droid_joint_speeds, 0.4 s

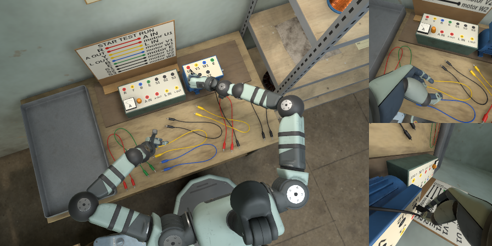R joints 99 27 47 80 -9 6 -140, 679 -70 1004, 84 0 -55, 0 100 0, 2, tips 12 28 105, 13 48 106, 6 37 54, -8 36 48. L joints 120 55 52 128 47 4 40, 425 150 1011, -7 -76 -65, -57 -51 65, 17, tips 12 -19 105, 13 -60 105, 6 -37 63, -9 -34 56. Torso joints 813. Base. Camera 180 129 2268, 23 -7 -97, -32 -95 0

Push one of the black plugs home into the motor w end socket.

[0.09, -0.14, 0.15, -0.32, 0.47, -0.49, 0.36, 0.86, -0.002, -0.038, 0.008, -0.007, 0.047, 0.007, -0.001, -0.001, 0.011, 0.000, -0.003, 0.011, 0.00, 0.00, 0.00, 0.01, 0.00, 0.00, 0.01, 0.79, 0.000, 0.000, 0.000, 0.000, 0.000, 0.000, 0.000, 0.000, 0.000, 0.000, 0.000, 0.000, -0.001, 0.000, 0.000, 0.000]
